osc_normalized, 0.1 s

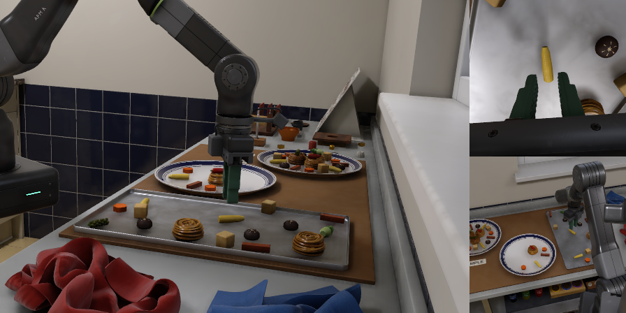R 578 221 69, 0 0 -100, 79 -61 0, 23. Base. Camera 1138 -518 356, -59 78 -22, 79 61 6

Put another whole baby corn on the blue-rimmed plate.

[-0.002, 0.001, -0.046, 0.004, 0.006, 0.007, 0.59, 0.000, 0.000, 0.000]
